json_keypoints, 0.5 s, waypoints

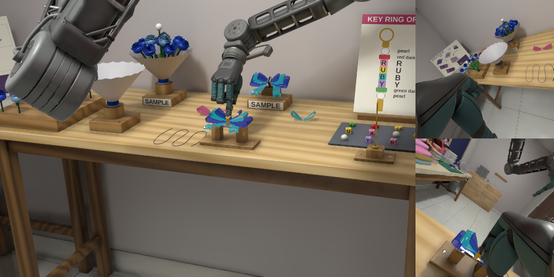R 359 -199 887, -9 23 -97, -33 91 24, 0, tips 21 44 80, 17 50 125, 6 43 75, -10 40 66. L 440 158 1063, 0 -1 -100, -91 42 0, 96, tips 15 12 123, 21 -106 124, 4 -106 125, -13 -107 122. Base. Camera -611 885 1348, 65 -67 -34, -73 -68 -6
{"right": {"points": [369.7, -225.9, 1003.0, 362.8, -208.0, 884.2, 356.2, -189.7, 889.0], "thumb": [21.0, 43.9, 80.3], "index": [16.9, 50.1, 125.1], "middle": [6.0, 43.1, 74.7], "ring": [-9.7, 40.2, 65.9]}, "left": {"points": [440.3, 158.9, 1183.2, 387.7, 182.8, 1063.1, 492.8, 133.7, 1063.3], "thumb": [15.1, 12.0, 123.1], "index": [21.1, -105.7, 124.2], "middle": [4.0, -106.2, 125.3], "ring": [-12.5, -106.9, 121.6]}, "base": [0.0, 0.0, 0.000]}

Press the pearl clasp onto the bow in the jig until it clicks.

{"right": {"points": [369.4, -223.3, 1002.9, 362.5, -205.5, 884.0, 356.0, -187.3, 888.8], "thumb": [21.6, 44.0, 80.7], "index": [16.7, 48.8, 124.4], "middle": [6.0, 43.1, 74.6], "ring": [-9.6, 40.1, 66.6]}, "left": {"points": [440.4, 159.8, 1183.7, 387.8, 183.7, 1063.6, 492.9, 134.7, 1063.8], "thumb": [15.0, 12.0, 123.1]}}
